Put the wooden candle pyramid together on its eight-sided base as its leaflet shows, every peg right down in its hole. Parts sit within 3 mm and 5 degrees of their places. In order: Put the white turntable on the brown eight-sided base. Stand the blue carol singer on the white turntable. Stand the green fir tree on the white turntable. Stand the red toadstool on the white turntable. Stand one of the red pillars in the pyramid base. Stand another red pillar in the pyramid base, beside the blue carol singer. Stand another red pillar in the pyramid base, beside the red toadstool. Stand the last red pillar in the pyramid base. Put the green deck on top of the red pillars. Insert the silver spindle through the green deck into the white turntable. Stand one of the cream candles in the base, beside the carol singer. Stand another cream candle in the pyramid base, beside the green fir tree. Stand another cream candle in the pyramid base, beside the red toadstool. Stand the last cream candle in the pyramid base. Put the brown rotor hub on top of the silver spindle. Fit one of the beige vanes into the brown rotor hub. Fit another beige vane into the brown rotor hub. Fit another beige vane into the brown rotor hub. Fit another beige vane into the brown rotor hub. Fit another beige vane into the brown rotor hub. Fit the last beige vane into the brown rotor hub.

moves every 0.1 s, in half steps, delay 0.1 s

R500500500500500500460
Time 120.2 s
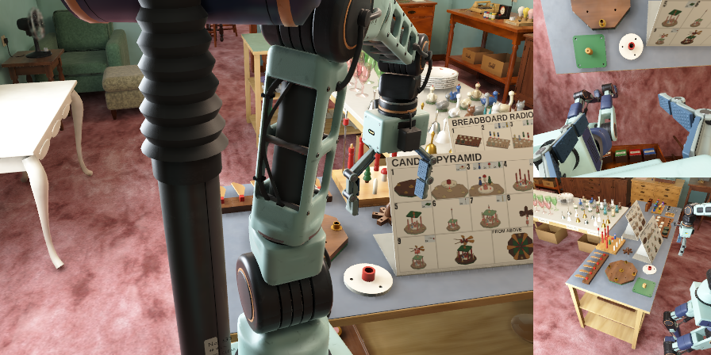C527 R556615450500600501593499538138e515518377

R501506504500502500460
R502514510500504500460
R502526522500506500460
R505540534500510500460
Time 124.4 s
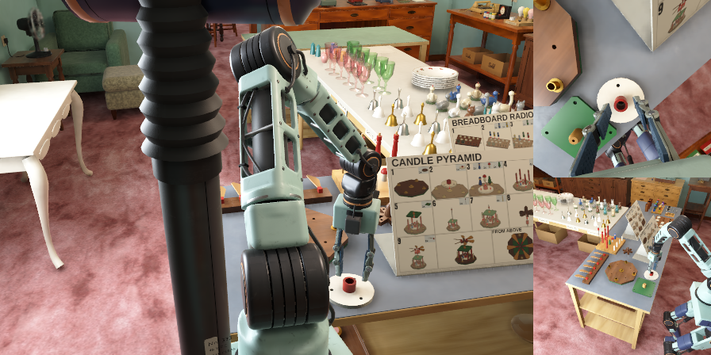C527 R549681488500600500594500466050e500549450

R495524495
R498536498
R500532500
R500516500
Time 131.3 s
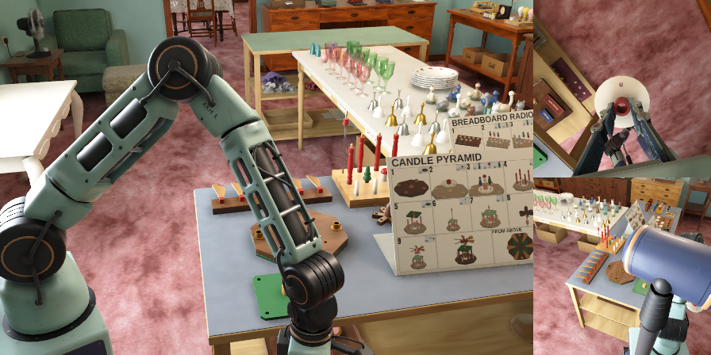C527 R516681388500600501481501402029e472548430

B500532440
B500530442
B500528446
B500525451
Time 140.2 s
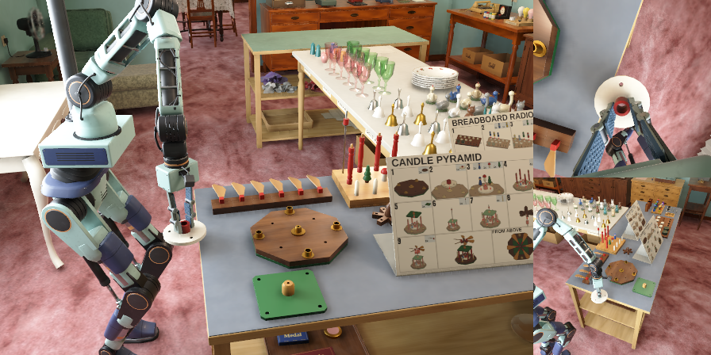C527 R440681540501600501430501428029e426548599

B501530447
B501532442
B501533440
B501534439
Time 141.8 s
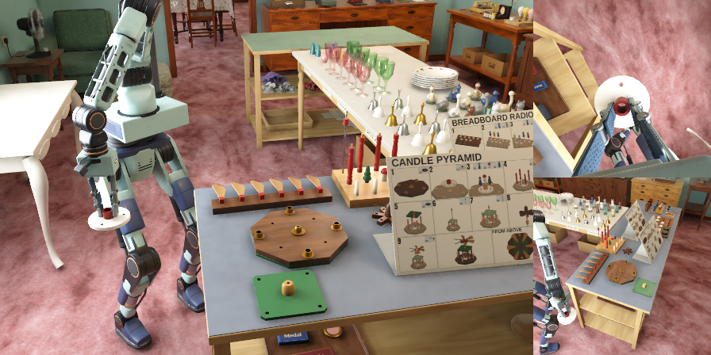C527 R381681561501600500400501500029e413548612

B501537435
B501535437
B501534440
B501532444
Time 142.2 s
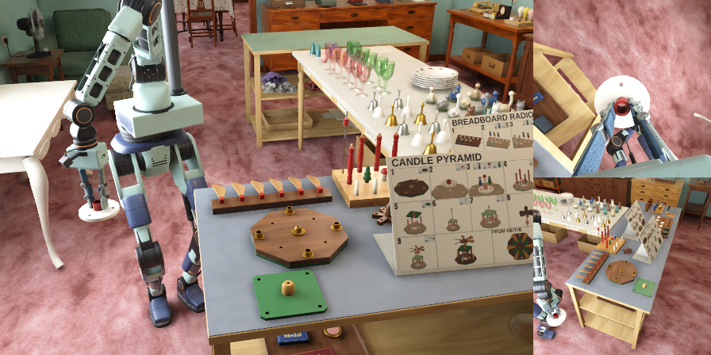C527 R370680573501600499402501519029e411548617

B501531445
B501529449
B500527452
B500525455
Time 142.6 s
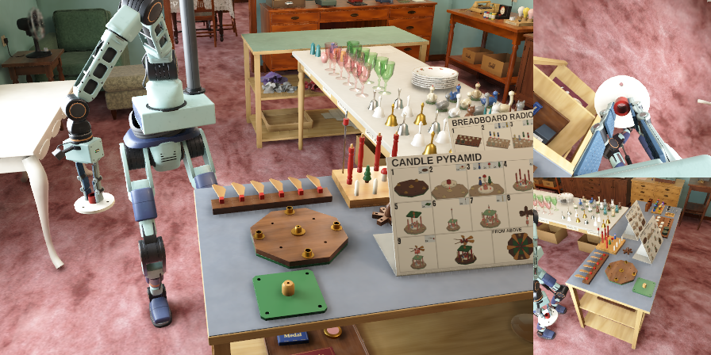C527 R363681584501600499406501535029e411548621

B500523459
B500521464
B500518467
B500516471
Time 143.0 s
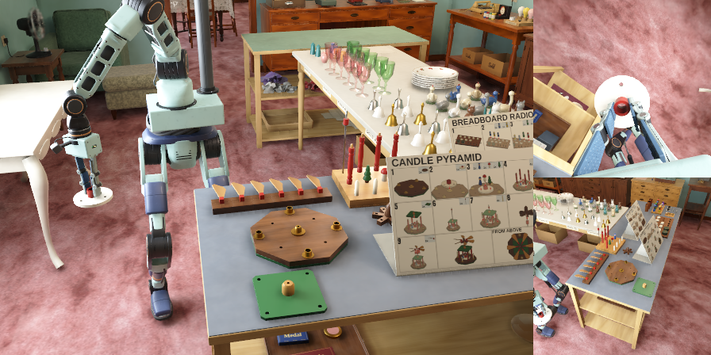C527 R359681593501600499411501546029e411548624

B500513476
B500511482
B500508486
B500505490
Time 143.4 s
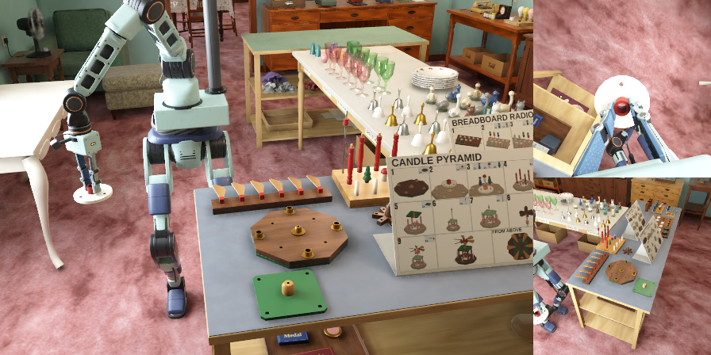C527 R357681598501600499415501552029e412548626

B500503495
hold
hold
hold
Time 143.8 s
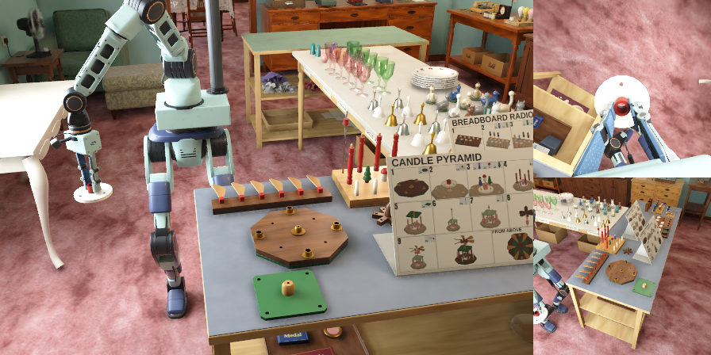C527 R357680599501600499415501553029e412548626

hold
B500502500
B501508500
B503515500
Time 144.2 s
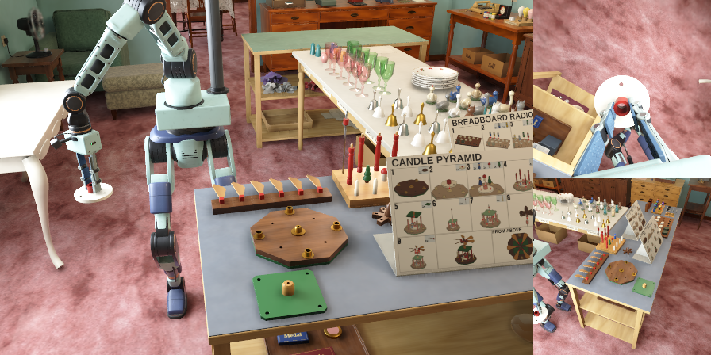C527 R358681599501600499415501553029e412548626

B504522500
B504527500
B505531500
B505533500
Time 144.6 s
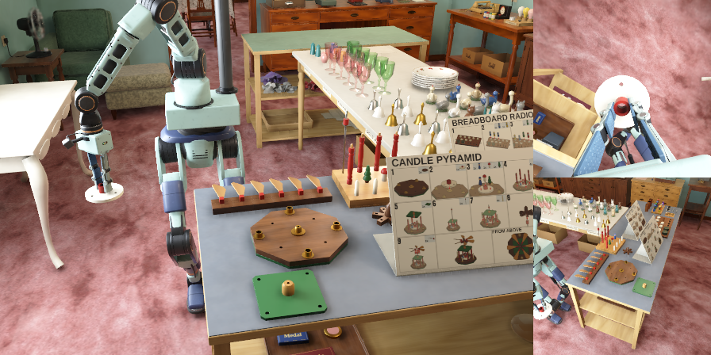C527 R368681599501600499415501553029e421548626

B505532500
B505530500
B504525500
B503519500
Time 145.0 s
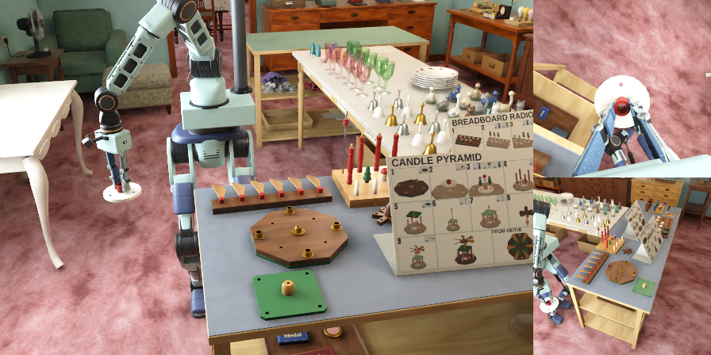C527 R382680600500600499415501553029e435548626

B502513500
B501506500
hold
hold
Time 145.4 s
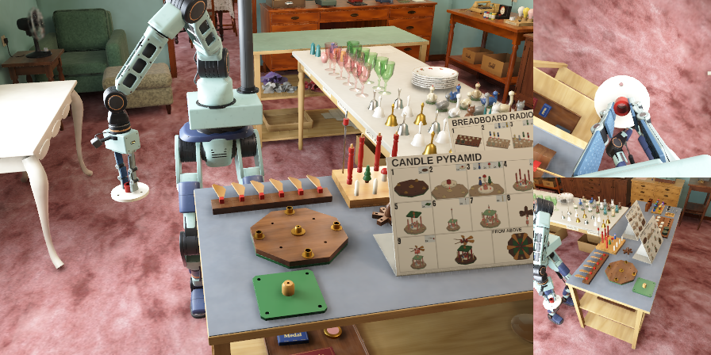C527 R387680600500600499415501553029e442548627

R507494497 B500500500
R518488492
R535486485
R549486478500498500500
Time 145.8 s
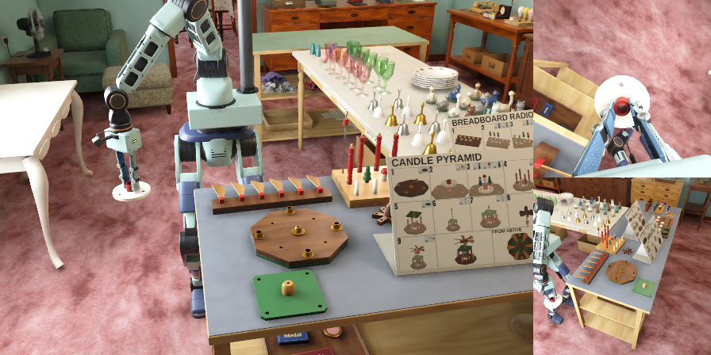C527 R389679599500600499415501553029e443547627

R570486469500496500500
R585488460500496500500
R593490457500496500500
R593492457502496499500
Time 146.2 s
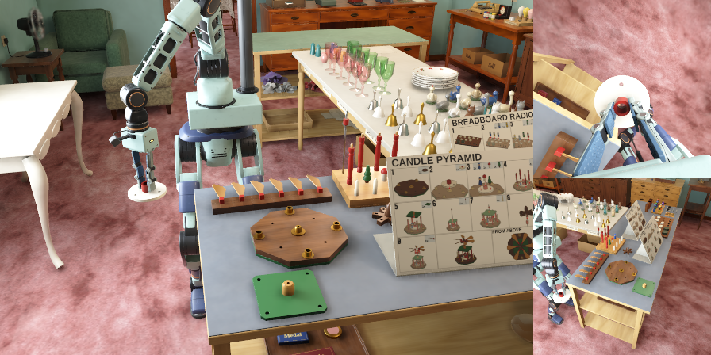C527 R406676591500600499414500551029e453544629

R593494457500494500500e560504506
R597494457500494500500e560506506
R595494458499494498500e554506509
R593492457499494498500e549508507
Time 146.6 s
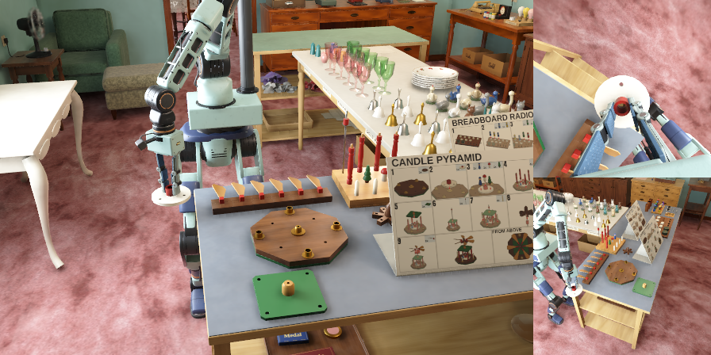C527 R427675582500600500412500548029e467545631

R594494456499494498500
R596494455500494500500
R594494456500494500500
R594492456500494500500
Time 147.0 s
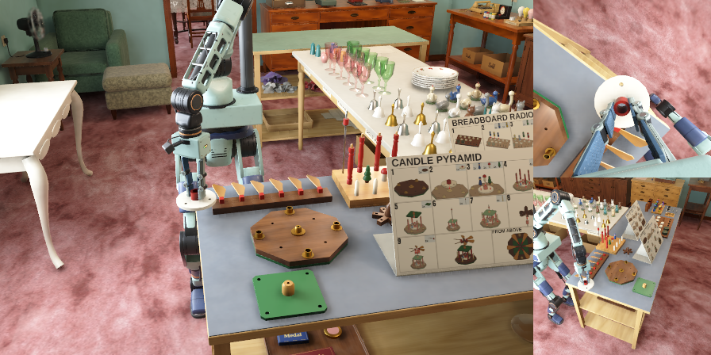C527 R448673572500600500410500544029e478547632

R595494458499494498500
R596494455499494498500
R593494457499494498500e541528499
R596494455499494498500e541532499
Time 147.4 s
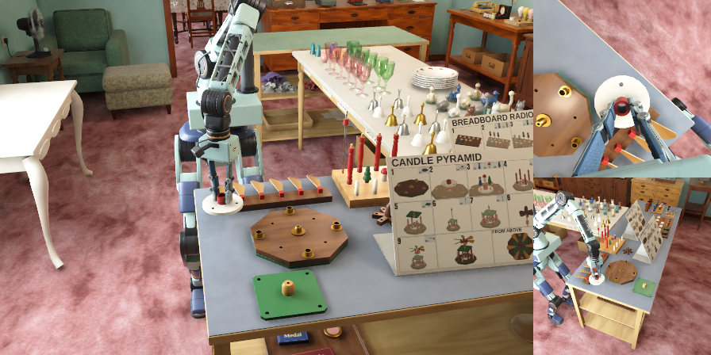C527 R469672563500600500408500539029e487552633

R595494458500494500500
R595494458500494500500
R594494456
R594496456497496499500
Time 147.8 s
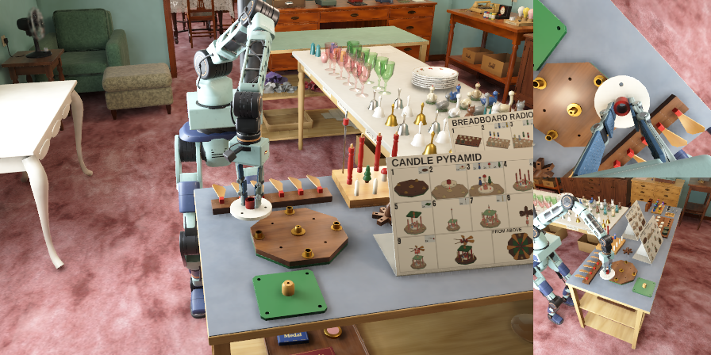C527 R490670553500600501407499536029e495560631

R593502457497496499500
R592508460499496498500
R576516464499496498500
R556522473
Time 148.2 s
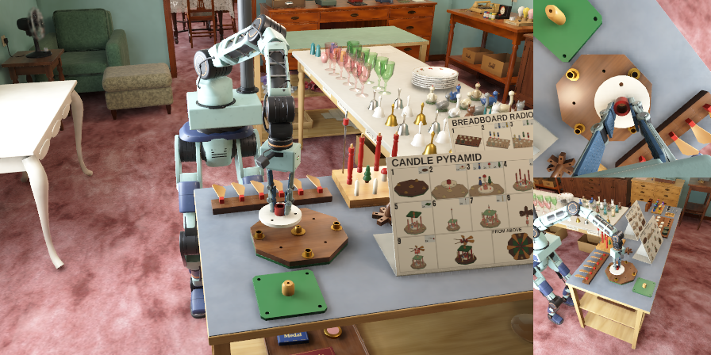C527 R510671544499600501406499533029e500571627

R534522483
R514520492
R505512496
hold
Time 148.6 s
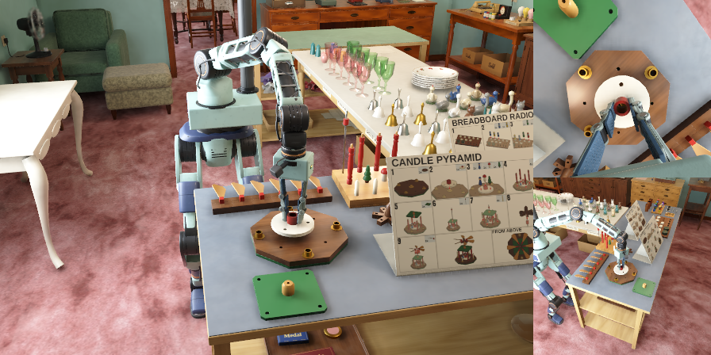C527 R517675541500600500405500532029e501580624

hold
R498500501
hold
R500500500
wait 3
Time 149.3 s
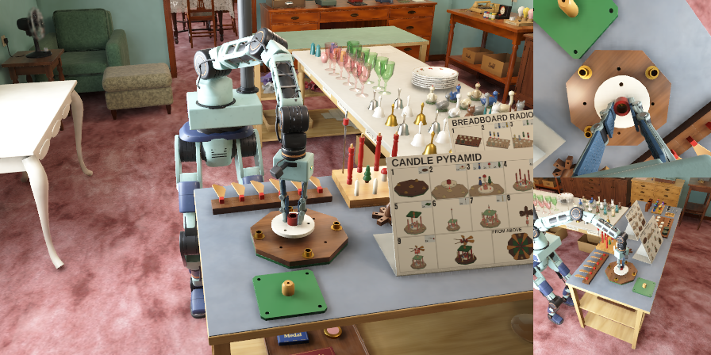C527 R517676541500600500405500532029e501580624

R503488503500496500500
R508480503500492500500
R516486506500484500500
R521502508500480500500
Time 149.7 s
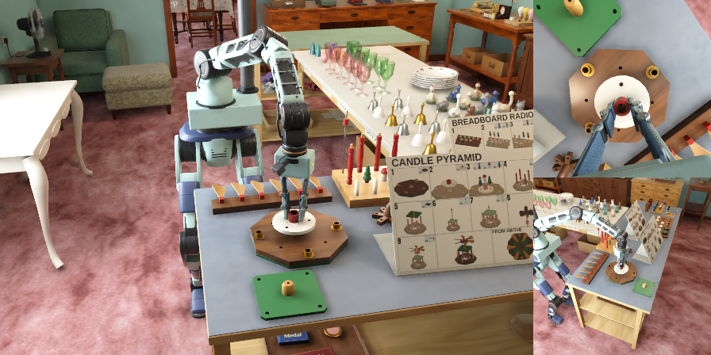C527 R518673542500600500404500528029e501579624

R516510506499486498500
R506510504
R501506502
hold
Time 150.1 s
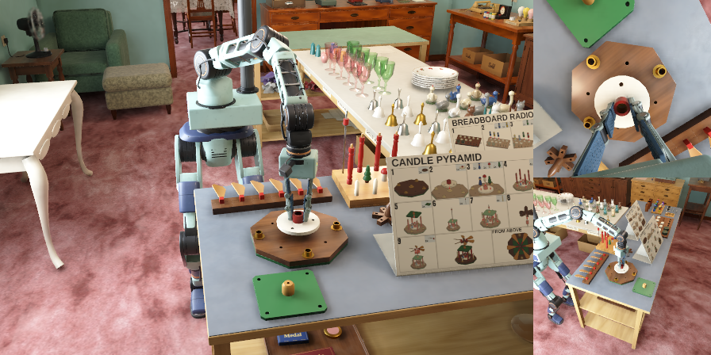C527 R520675543501600500402501520029e501579625

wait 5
R500502500
R498506501500498500500
R498508501
R500510500
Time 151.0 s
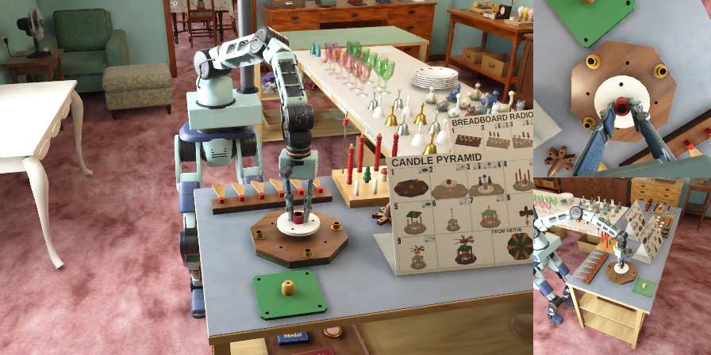C527 R521676543501600500402501519029e501579625

R500512500
R500512500e507510501
R498510501
R500510500
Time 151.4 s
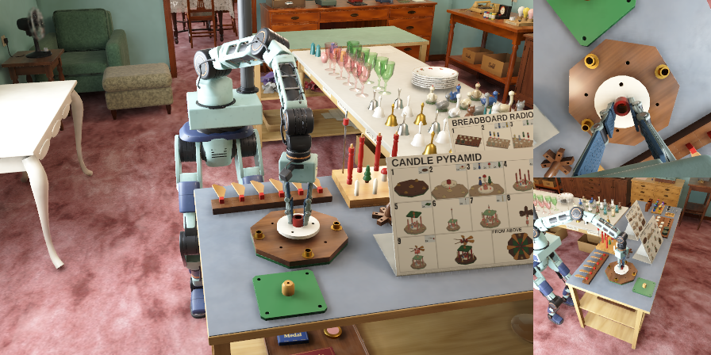C527 R520678543501600500402501519029e502581625

R500510500
R500512500
R500510500
R500506500
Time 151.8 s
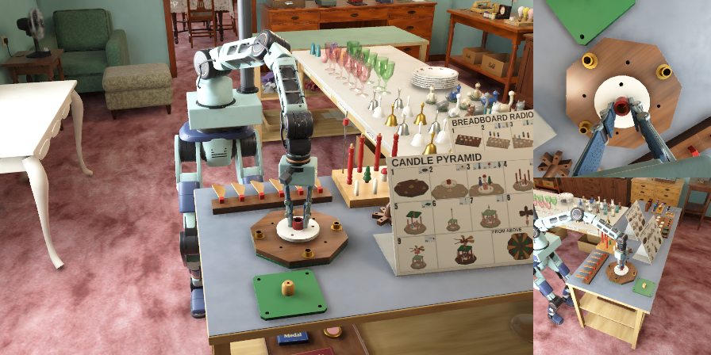C527 R520681543501600500402501519029e503582624

hold
hold
R500504500500500500521
hold
hold
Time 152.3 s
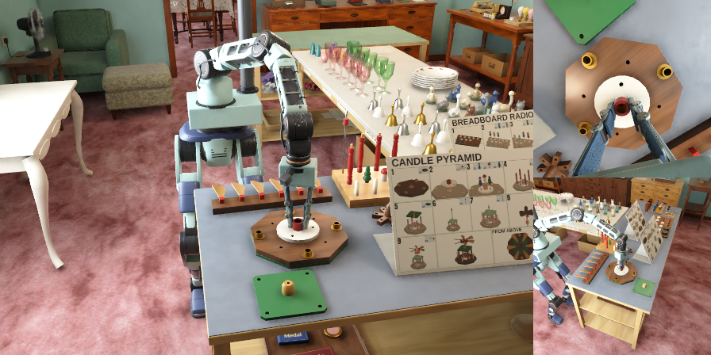C527 R520681543501600500402501519031e503582624

hold
hold
hold
R500496500
R500490500
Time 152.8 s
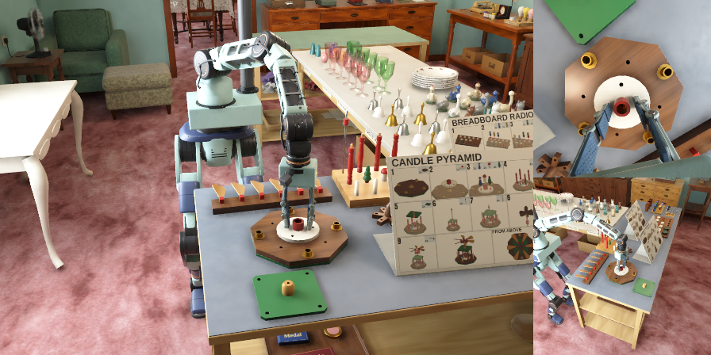C527 R520682543501600500402501519050e503583624

R500480500
R500470500
R505460502
R513452510
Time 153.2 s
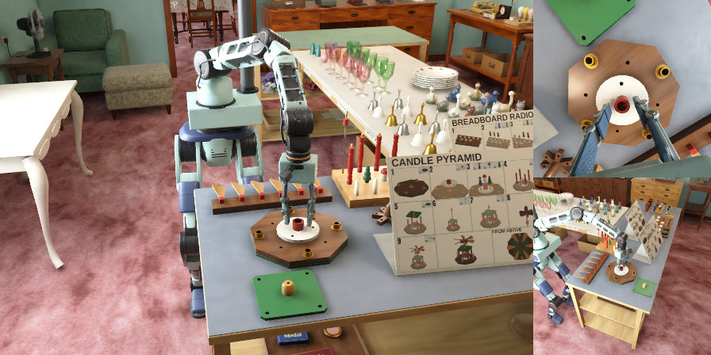C527 R520679543501600499402501519050e502580625

R528450525498496501486
R550454544498492501500
R570464559498490501500
R577478566496490502500
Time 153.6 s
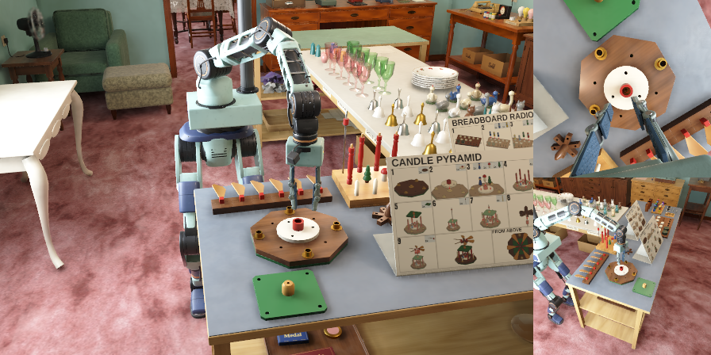C527 R527667548501600498401501516037e505572631

R580490567496488502500e542480560
R583494570496486502500
R581498569496484502500
R581498569496484502500
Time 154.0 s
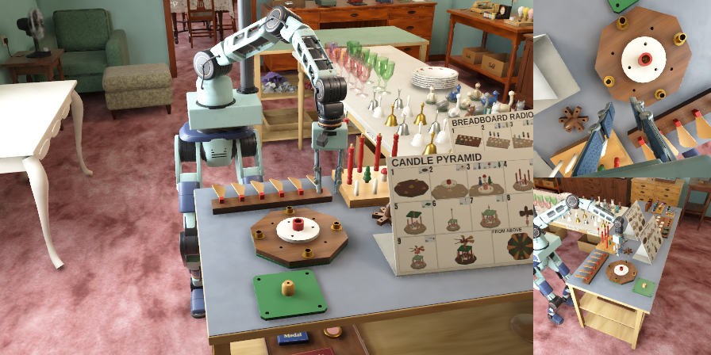C527 R545664564500600495400501507036e514567644

R581498569496484500500
R581498569496482500500
R580500567496482500500
R583500568496484500500
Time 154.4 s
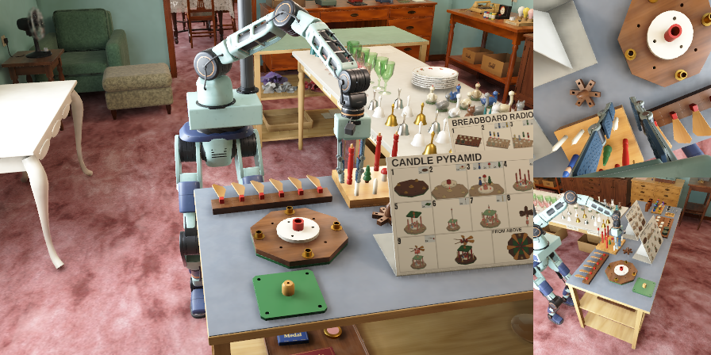C527 R562664579501600492400500494036e520564656

R581500569496484500500e526508550
R580498567496484500500e526512550
R580498567495484498500
R581500569495484498500
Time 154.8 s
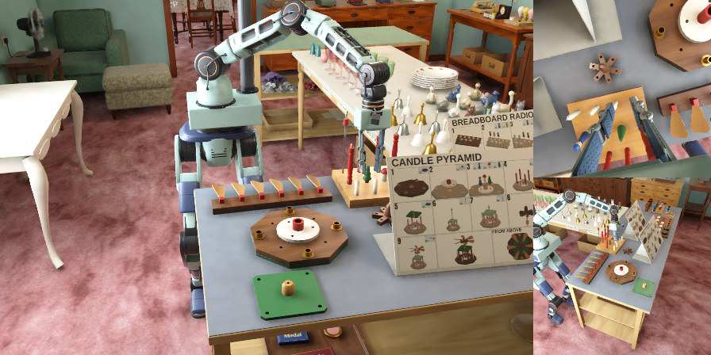C527 R581663594502599488402500482036e526566666

R583500570496484500500
R583502568497486499500
R577504565497490499500
R566506556497492499500
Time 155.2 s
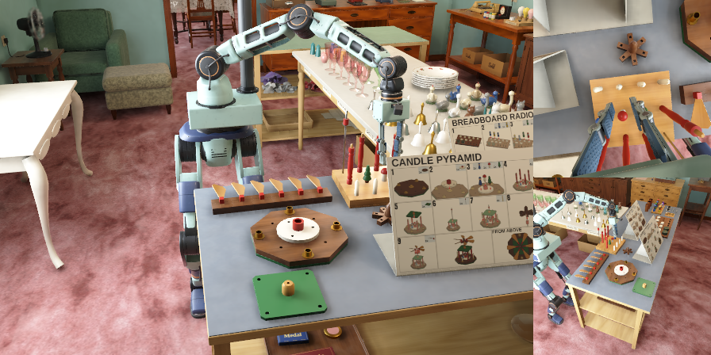C527 R599663610504599485404500470036e530571674

R553510546499492498500
R535514530
R521512517499498498500
R510508507
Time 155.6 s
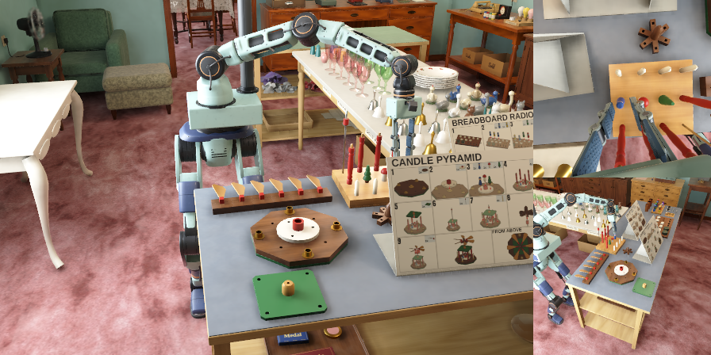C527 R610665619505599484406499466036e534578676

R503502501
hold
R500500500
hold
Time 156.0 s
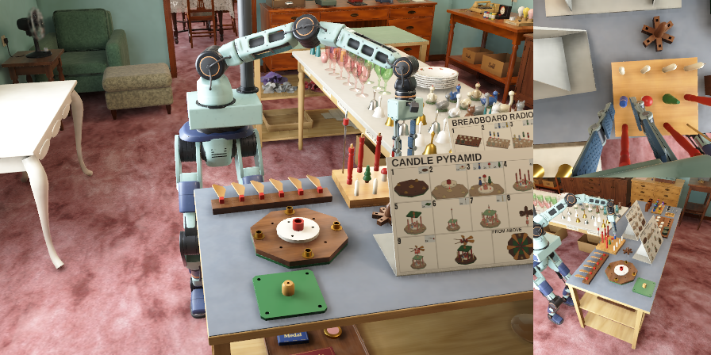C527 R611666621506598483406500465036e534579677

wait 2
R499508503
R497518503501500497500
R497530503
R500536500
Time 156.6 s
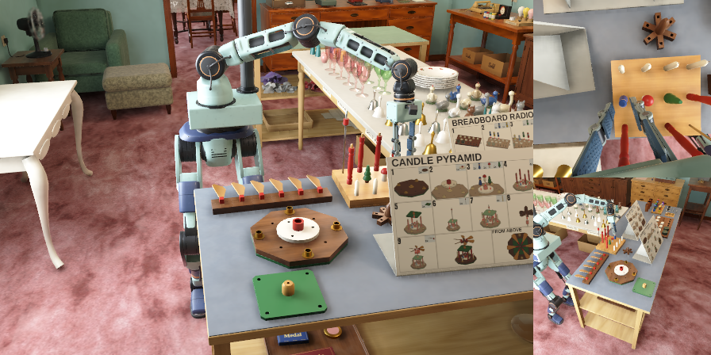C527 R611669621507598484406501465036e534579677

R499540498
R499538498
R500528500
R501516502
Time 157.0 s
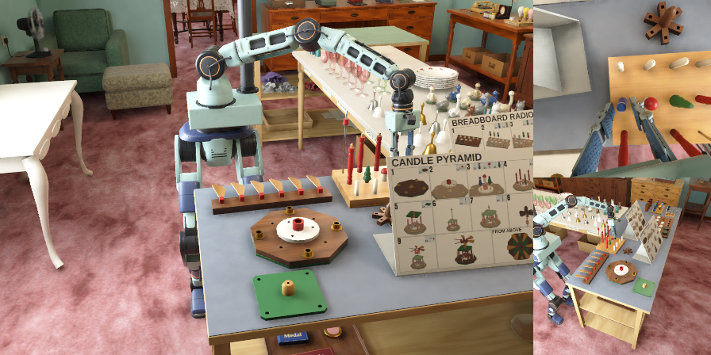C527 R611677621507598484406501465036e535582677

hold
R500502500500500500473
hold
hold
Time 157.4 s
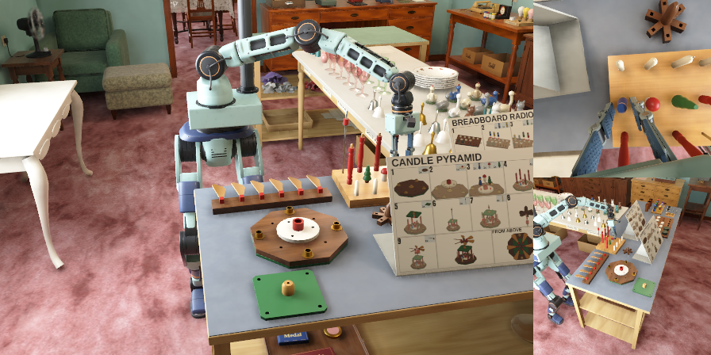C527 R611679621507598484406501465033e535583677

hold
hold
hold
R500498500
